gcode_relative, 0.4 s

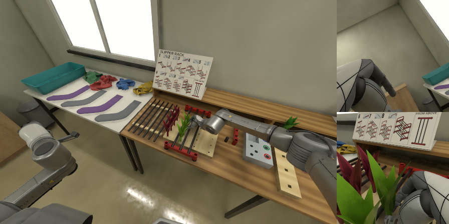R 701 18 60, -1 56 -83, 100 3 1, 0, tips 17 39 133, 17 62 134, 7 47 72, -11 45 63. L 353 638 261, 34 64 -68, -15 -68 -72, 14, tips 15 -29 134, 17 -72 135, 7 -47 80, -11 -44 71. Base. Camera 135 20 709, 71 16 -69, 22 -98 0

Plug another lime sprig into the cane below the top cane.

T1 G91 G1 X1.5 Y-1.0 Z23.0
T1 M100 (thumb) 0.1 0.1 0.9
T1 M100 (middle) 0.1 1.2 -2.8
T1 M100 (ring) 0.0 1.1 -1.8
T2 G91 G1 X0.0 Y0.0 Z0.0 A0.0 B0.0 C0.0 S14.1
